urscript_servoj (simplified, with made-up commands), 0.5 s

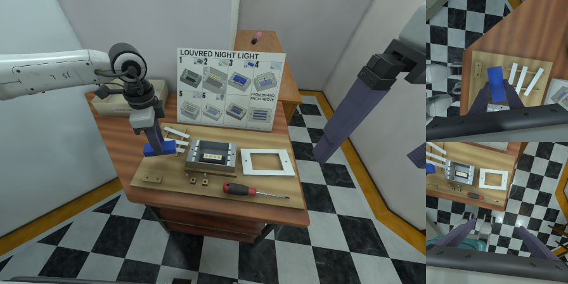R joints 143 53 -106 121 -49 98 -113, 305 -212 1113, 0 0 -100, 0 -100 0, 128. L joints 98 42 -100 99 -85 84 -22, 477 197 901, 1 0 -100, 98 21 0, 39. Torso joints 332. Base. Head 4 48. Camera 148 5 1299, 67 4 -74, 6 -100 0
right: servoj([2.5037, 0.9254, -1.8422, 2.1113, -0.8535, 1.7165, -1.9795])
right: rq_move(0)
left: servoj([1.7071, 0.7334, -1.7425, 1.7203, -1.4844, 1.4705, -0.3814])
left: rq_move(178)
set_torso([0.332])
set_base([0.000, 0.000, 0.0000])
set_head([0.0636, 0.8396])

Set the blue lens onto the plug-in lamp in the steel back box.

right: servoj([2.5035, 0.9262, -1.8424, 2.1124, -0.8539, 1.7156, -1.9793])
left: servoj([1.6745, 0.3485, -1.6900, 1.4947, -1.4674, 1.4911, -0.4531])
left: rq_move(186)
set_base([0.000, 0.000, -0.0001])
